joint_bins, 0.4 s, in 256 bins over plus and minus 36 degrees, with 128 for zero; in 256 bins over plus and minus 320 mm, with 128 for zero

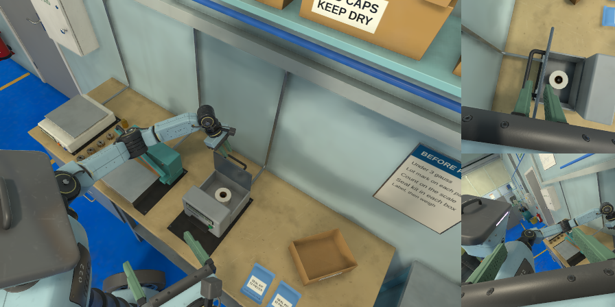R joints 84 23 -27 89 -41 83 -15, 343 -59 1519, -45 88 -13, 88 42 -21, 110. L joints 49 52 -24 68 -114 85 -49, 561 491 1062, 38 -18 -91, -70 -70 -15, 20. Torso joints 401. Camera 427 -250 2078, 12 58 -81, 99 -15 3

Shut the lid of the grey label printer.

128 128 128 128 128 128 128 255 144 118 123 94 124 124 108 46 128
